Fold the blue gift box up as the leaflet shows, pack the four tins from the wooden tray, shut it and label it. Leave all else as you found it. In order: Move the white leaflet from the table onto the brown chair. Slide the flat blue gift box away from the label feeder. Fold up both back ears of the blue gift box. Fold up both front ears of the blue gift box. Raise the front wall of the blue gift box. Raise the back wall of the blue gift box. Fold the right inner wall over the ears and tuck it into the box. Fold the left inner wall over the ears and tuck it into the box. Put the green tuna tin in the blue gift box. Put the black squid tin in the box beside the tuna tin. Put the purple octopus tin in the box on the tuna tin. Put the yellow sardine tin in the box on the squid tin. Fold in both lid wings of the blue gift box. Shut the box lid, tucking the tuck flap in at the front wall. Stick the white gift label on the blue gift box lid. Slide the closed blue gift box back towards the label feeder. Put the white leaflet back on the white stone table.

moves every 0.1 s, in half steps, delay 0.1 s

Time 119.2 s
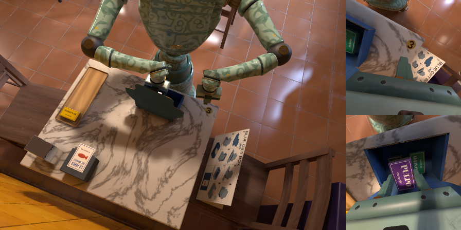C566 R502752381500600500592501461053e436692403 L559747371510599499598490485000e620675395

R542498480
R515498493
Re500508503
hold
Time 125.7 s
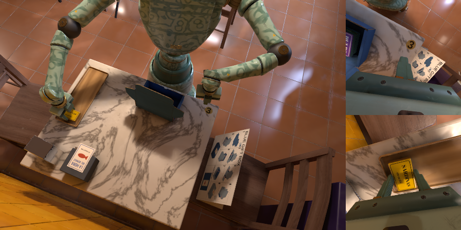C566 R388772363500600500537500593053e402691429 L559747371510599499598490485000e620675395

R502448503
R510422510500504500500
R526412520500514500500e460452536
R541424534502524499500
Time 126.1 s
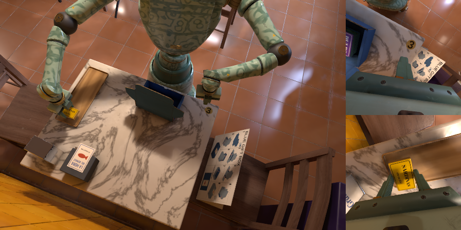C566 R389761364499600499539501592053e396684435 L559747371510599499598490485000e620675395

R556448545502532499500
R567472554502536499500
R573486558500538497500
R575494558500538497500
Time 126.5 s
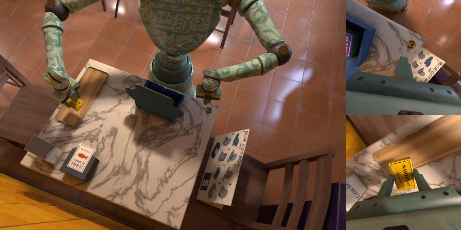C566 R401751374499600499560501580053e390678444 L559747371510599499598490485000e620675395

R575498558502540499500
R574498559502540499500
R574498559500538497500
R574498559500538497500
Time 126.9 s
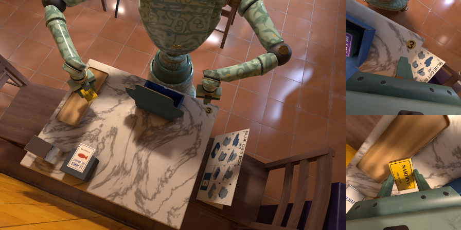C566 R419751388499600499582501558053e388676450 L559747371510599499598490485000e620675395

R575498558502538499500
R576498555502538499500
R576498555502538499500
R580498547502538499500
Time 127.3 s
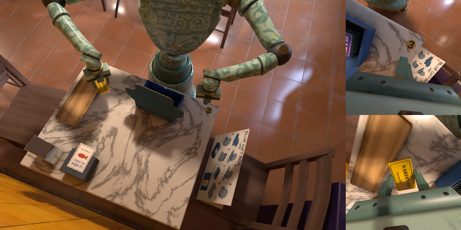C566 R434750399499600500595501533053e387677451 L559747371510599499598490485000e620675395

R585500535502538499500
R589500517502540499500
R591500500499540498500
R589500484499538498500
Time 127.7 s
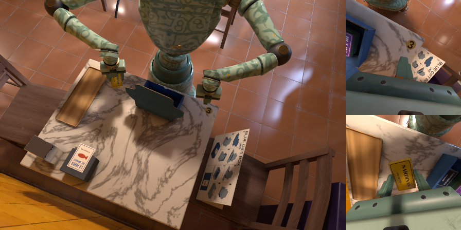C566 R453751404500600500600500504053e392684441 L559747371510599499598490485000e620675395

R586500471502538499500e550528418
R583500461502538499500
R582500456499538498500
R582500456499538498500
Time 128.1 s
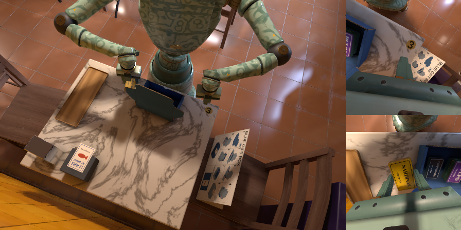C566 R471751396500600500597500477053e405689424 L559747371510599499598490485000e620675395

R584500458499534498500
R582500459500526500500
R578500460
R558500470
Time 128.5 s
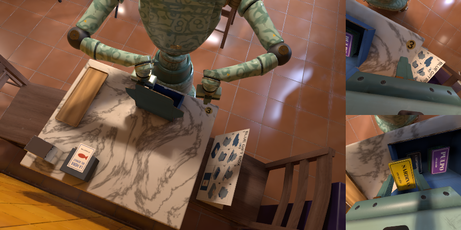C566 R486752388499600501591501459053e420692411 L559747371510599499598490485000e620675395

R527498486
hold
R498498501499500498500
hold
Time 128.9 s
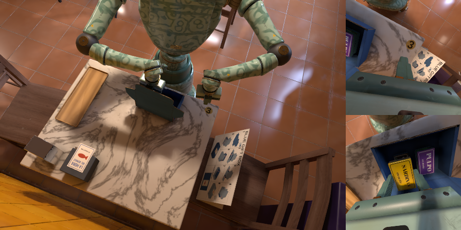C566 R491752385500600500591500459053e424692409 L559747371510599499598490485000e620675395

R498520501
R498554501
R500570503
R500562503
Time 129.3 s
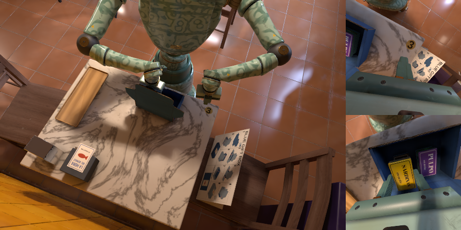C566 R491759385500600501591500459053e425697411 L559747371510599499598490485000e620675395

R501544502
R501524502
R498508501500500500511
R498502501
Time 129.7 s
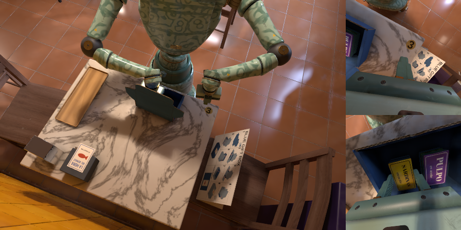C566 R491767386500600500591500459061e426701413 L559747371510599499598490485000e620675395

hold
hold
R501484502
R501460502
